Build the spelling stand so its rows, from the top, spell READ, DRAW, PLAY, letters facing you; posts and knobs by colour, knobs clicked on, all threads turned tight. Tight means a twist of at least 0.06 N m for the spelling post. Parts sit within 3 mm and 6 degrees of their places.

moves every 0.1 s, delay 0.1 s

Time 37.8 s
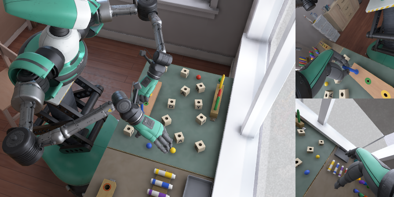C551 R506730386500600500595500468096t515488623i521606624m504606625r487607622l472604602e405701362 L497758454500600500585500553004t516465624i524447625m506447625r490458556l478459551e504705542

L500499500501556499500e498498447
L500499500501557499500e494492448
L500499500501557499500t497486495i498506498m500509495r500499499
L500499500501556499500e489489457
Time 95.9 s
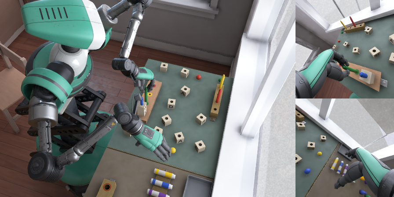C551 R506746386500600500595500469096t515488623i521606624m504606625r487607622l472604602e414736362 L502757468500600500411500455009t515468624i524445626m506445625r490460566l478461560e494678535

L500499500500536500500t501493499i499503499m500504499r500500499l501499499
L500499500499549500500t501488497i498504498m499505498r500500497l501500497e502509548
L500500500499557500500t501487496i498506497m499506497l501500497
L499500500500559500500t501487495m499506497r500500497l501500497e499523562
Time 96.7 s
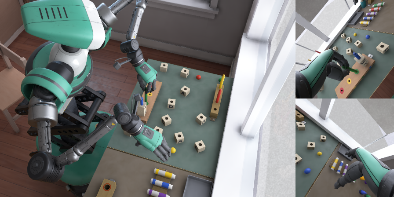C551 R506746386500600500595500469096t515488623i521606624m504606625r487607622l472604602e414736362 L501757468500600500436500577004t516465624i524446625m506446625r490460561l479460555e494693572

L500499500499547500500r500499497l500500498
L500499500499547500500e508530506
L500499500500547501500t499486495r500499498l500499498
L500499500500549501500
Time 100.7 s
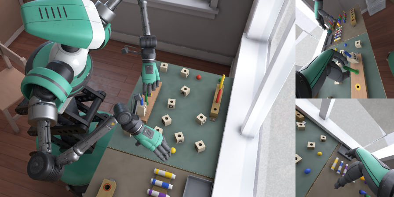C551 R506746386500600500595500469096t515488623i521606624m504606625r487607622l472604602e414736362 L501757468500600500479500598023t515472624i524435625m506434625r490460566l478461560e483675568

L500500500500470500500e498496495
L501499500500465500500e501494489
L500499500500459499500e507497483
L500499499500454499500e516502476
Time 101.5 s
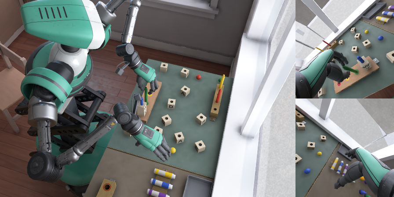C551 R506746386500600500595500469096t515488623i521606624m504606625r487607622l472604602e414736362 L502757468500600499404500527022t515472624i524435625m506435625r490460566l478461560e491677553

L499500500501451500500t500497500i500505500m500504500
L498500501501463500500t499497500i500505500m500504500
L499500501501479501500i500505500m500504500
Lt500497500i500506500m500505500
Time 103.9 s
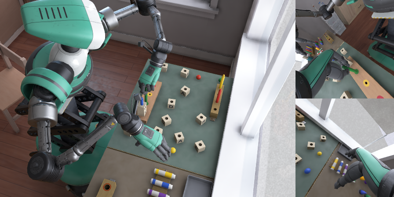C551 R506746386500600500595500469096t515488623i521606624m504606625r487607622l472604602e414736362 L501757469501600500574500568003t515465624i525448626m506445625r490458557l478459551e505711561

L499500500500561500500
L499500500501561500500e510502445
L500500500501560500500e505498448
L499500500501560499500e500491453
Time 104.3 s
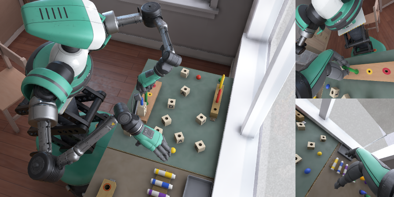C551 R507746386500600500595500469096t515488623i521606624m504606625r487607622l472604602e414736362 L502758469500600499600500491003t515465624i524448626m505446625r490458556l478459551e509712540

L499500500501560499500t500487495i498507497m500506497e495478456
L499499499501552499500t500494498i499503499m500502499e490466465
L500499499501541499500t500499500i500499500m500499500e488465475
L499499500501525499500t500501500i500498500m500498500e490474485
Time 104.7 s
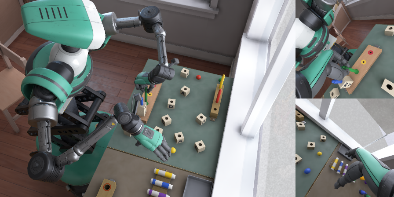C551 R506746385500600500595500469096t515488623i521606624m504606625r487607622l472604602e414736362 L502758469500600499566499425004t516465624i525448626m505445625r490458556l478459551e506702527

L499500501501511499500t500502500i500498500m500498500
Lt499502500i500498500m500498500
Lt499504500i500495500m500495500r500500501
L500499500t499508500i499488499m500492500r500502503l500501504
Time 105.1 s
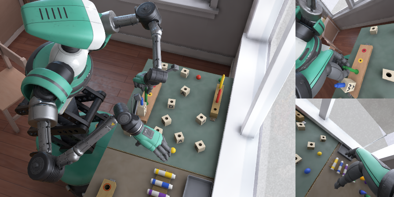C551 R506746386500600500595500469096t515488623i521606624m504606625r487607622l472604602e414736362 L501758469500600499553499415009t516468624i525446626m505443625r490458556l478459551e505699526

Lt500506500i499490500r500502506l500501503
Lt500502500m501496501r500501504l501502506
L500499500t500498500l501501504
Lm501499500r500500502l500500503
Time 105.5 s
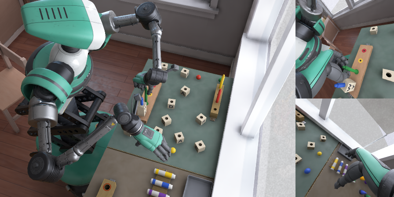C551 R506746385500600500595500469096t515488623i521606624m504606625r487607622l472604602e414736362 L501758469500600500554499416024t515474624i524435626m506435625r490460561l478460556e505698526

Ll500500502
Lr500500502
L500499501r500500502
Lr500500502l501500501
L500499500500496500500r500500502
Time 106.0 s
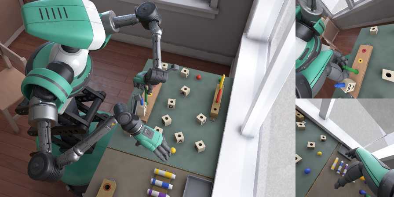C551 R506746385500600500595500469096t515488623i521606624m504606625r487607622l472604602e414736362 L502757469500600500554499416023t515472624i524435626m507435625r490460564l478461559e505698526

L499500500500485500500
L499500500500471500500e502501512
L500500500500456500500
L500499500500447500500e502498531
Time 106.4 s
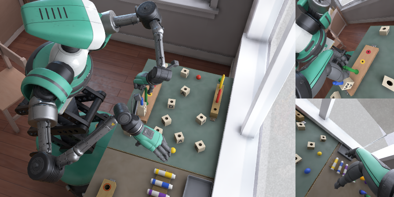C551 R506745385500600500595500469096t515488623i521606624m504606625r487607622l472604602e414736362 L501757468501600500580499440023t515472624i524435626m507434625r490460566l479461560e505699530

L500500500500444501500
L500500500499444500500
L500500500499443500500
L499499500499443500500
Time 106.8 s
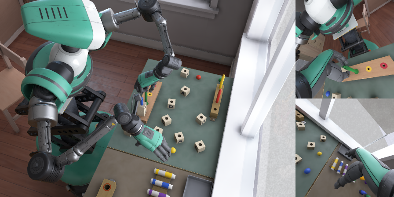C551 R506746385500600500595500469096t515488623i521606624m504606625r487607622l472604602e414736362 L502757468501600500599499514023t515472624i524435626m507434625r490460566l479461560e505700547

L499499500499443500500
L500499500499443500500e481490547
L500500500499443500500
L500500500499444500500e477487536
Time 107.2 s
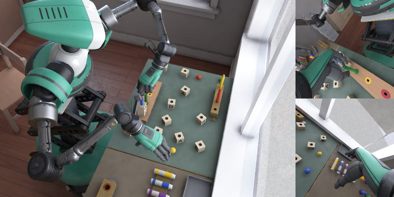C551 R506746386500600500595500469096t515488623i521606624m504606625r487607622l472604602e414736362 L502757468500600500559499581023t515472624i524435626m507434625r490460566l479461560e499696565

L499499500499447500500
L500499500499450500500
L500499500500456499500e472457500
L499499500500460500500e473455490
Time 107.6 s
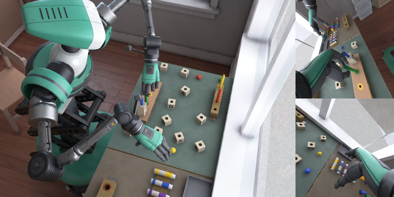C551 R506746386500600500595500469096t515488623i521606624m504606625r487607622l472604602e414736362 L502757468500600499500501600023t515472624i524435626m507434625r490460566l479461560e492690572

L499499500500463500500e478463487
L500500501500463500500e487477487
L500501501500462500500e498490487
L501500500500461500500e508499485
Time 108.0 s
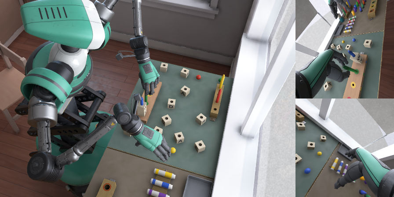C551 R506746386500600500595500469096t515488623i521606624m504606625r487607622l472604602e414736362 L501757468500600500451500587023t515472624i524435626m507434625r490460566l479461560e484676568

L500499499500455500500e518506478
L500499499500448500500e526511467
L500500499500444500500e530515456
L500500500500443500500t500498500i500504499m500502500
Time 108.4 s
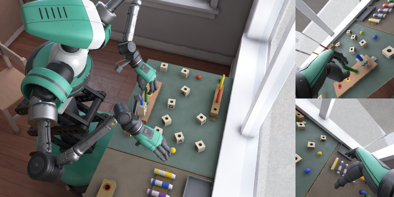C551 R506746386500600500595500469096t515488623i521606624m504606625r487607622l472604602e414736362 L502757468500600499405500530023t515472624i524435626m507434625r490460566l479461560e492679555

L499500501501443500500t500495500i500506499m500505500
L499499501501443500500i500506500
L499500500501451500500t500496500m500505500
L499500500501462500500t500501500i500504500m500505500
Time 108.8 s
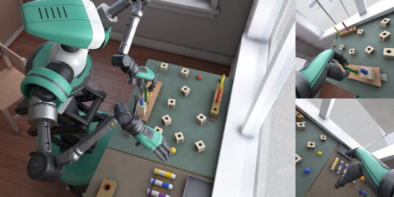C551 R506746385500600500595500469096t515488623i521606624m504606625r487607622l472604602e414736362 L502757468501600499410500457013t515468624i524441626m507440625r490460566l479461560e494678535

L499500501501478501500i500505500m500505500
L500500501500491501500i500505500m500505500
Li500505500m500505500
L500500500500501500500i500505500m500505500
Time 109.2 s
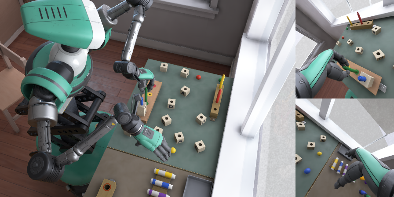C551 R506746386500600500595500469096t515488623i521606624m504606625r487607622l472604602e414736362 L502757468500600499420500440010t515469624i524445626m507445625r490460566l479461560e494679531

L499500500500512500500t501495499i499502499m499502499
L499500499500525500500t501489497i498504497m499503497r500500498l500500498e499498518
L499500499500541500500t501484495i498506496m499506496r500500497
L500500500500552500500t501483494i498509496m500508495l501500497e501505547
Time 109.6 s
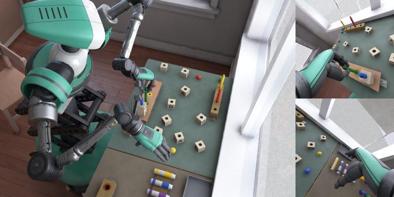C551 R506746385500600500595500469096t515488623i521606624m504606625r487607622l472604602e414736362 L502757468500600500405500468005t516466624i524447625m506446625r490460564l478461558e495679537

L500499500500558500500t501486496i498508497m500507497r500500497
L500499500499559500500t501484495m500507496r500500497l501499498e500520563
L499499500499560500500t500483494i498508497m499508496l501500498
L499500500500559500500r500500497l500500498e495530557
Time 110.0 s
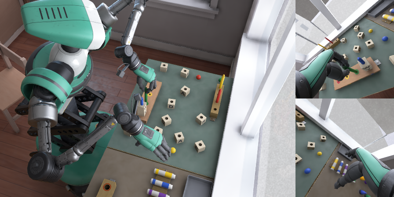C551 R506745386500600500595500469096t515488623i521606624m504606625r487607622l472604602e414736362 L502757468500600500412500547005t516466624i524447625m507446625r490460561l479460555e495686561

L500500500500555500500l500500498
L500499500499550501500r500499497l500500498
L500499500499547501500e499524521
L500499500499546501500r500499498l500499498e505527510
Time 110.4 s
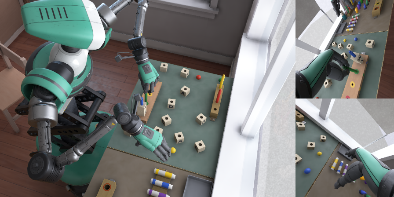C551 R506746386500600500595500469096t515488623i521606624m504606625r487607622l472604602e414736362 L501757468500600500465500594004t516466624i524447625m506446625r490459558l479460553e494697575

L500499499499546500500e512534502
L500500500500549501500e518543494
L500500500500553501500r500498499l500499499
L500500500500557501500
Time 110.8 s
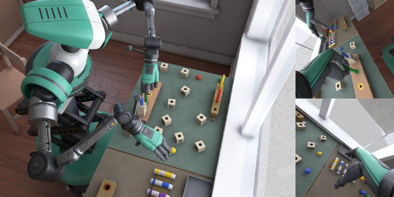C551 R506746386500600500595500469096t515488623i521606624m504606625r487607622l472604602e414736362 L501757468501600500522500598004t516466624i524447625m506446625r490459557l478459552e498707575

L500499500500559501500
L500500500500560501500e520510453
L500500500501561501500
L500500500501561500500e513499446
